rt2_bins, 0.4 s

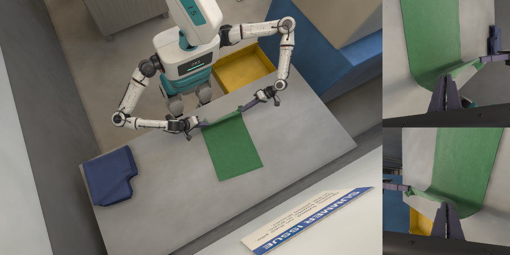R 393 -53 931, 6 74 -67, -9 -66 -74, 4. L 411 196 937, -6 -74 -67, -3 -67 74, 4. Base. Camera 770 -307 2154, -31 13 -94, 44 90 -2

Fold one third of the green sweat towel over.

0 134 127 126 129 143 110 255 136 124 124 136 142 143 255 128 128 128
